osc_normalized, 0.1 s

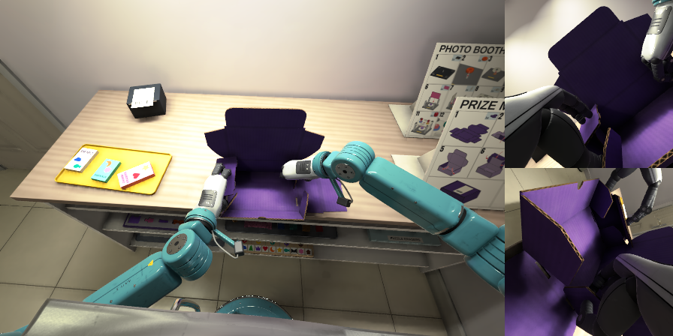R 514 -94 28, 45 -8 -89, 6 100 -6, 0, tips 17 36 107, 20 50 108, 6 45 61. L 432 100 70, 58 -8 -81, -82 -2 -58, 66, tips 15 -6 124, 21 -87 126, 4 -88 125. Base. Head 5 54. Camera 151 6 563, 58 5 -81, 8 -100 0

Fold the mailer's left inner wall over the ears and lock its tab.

[0.000, 0.000, 0.000, 0.000, 0.000, 0.000, 1.00, 0.000, 0.000, 0.000, 0.000, 0.000, 0.000, 0.000, 0.000, 0.000, -0.040, 0.026, 0.015, 0.045, -0.039, -0.056, -0.38, 0.000, 0.000, 0.000, 0.000, 0.000, 0.000, 0.000, 0.000, 0.000, 0.000, 0.000, 0.000, 0.000, 0.000]
